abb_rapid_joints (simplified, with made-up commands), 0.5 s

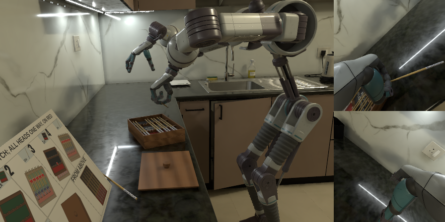R joints 74 65 -40 121 -124 82 -135, 676 -332 1067, 0 0 -100, 100 0 0, 119, tips 21 -14 152, 30 130 154, 6 130 154. L joints 117 25 -111 119 51 -75 89, 597 -54 908, -9 13 -99, -97 22 12, 0, tips 24 -49 133, 28 -67 135, 9 -56 81. Torso joints 471. Base. Camera 814 1361 1284, -16 -95 -28, -98 18 -4
T_ROB_R: MoveAbsJ [73.9,65.4,-40.0,120.9,-124.1,82.3,-135.4], v10, fine, tool0;
T_ROB_R: g_MoveTo 119.0;
T_ROB_R: Set_thumb [21.3,-13.6,151.9];
T_ROB_R: Set_index [29.9,129.7,153.6];
T_ROB_R: Set_middle [5.7,130.4,154.5];
T_ROB_L: MoveAbsJ [117.2,24.8,-110.8,119.1,51.1,-75.2,89.0], v10, fine, tool0;
T_ROB_L: g_MoveTo 0.0;
T_ROB_L: Set_thumb [23.8,-49.4,133.0];
T_ROB_L: Set_index [27.6,-66.6,135.2];
T_ROB_L: Set_middle [8.7,-55.7,80.7];
Set_torso [470.7];
Set_base [0.0,0.0,0.0];

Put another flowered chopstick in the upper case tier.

T_ROB_R: MoveAbsJ [74.0,65.4,-39.9,120.9,-124.0,82.4,-135.4], v10, fine, tool0;
T_ROB_R: Set_index [30.0,129.5,153.6];
T_ROB_R: Set_middle [5.7,130.2,154.5];
T_ROB_L: MoveAbsJ [121.4,19.8,-112.9,111.5,64.2,-75.9,65.8], v80, fine, tool0;
T_ROB_L: Set_thumb [24.1,-51.7,132.0];
T_ROB_L: Set_index [28.0,-63.8,133.7];
T_ROB_L: Set_middle [8.7,-55.7,80.6];
Set_torso [469.4];
Set_base [0.1,-0.1,0.0];
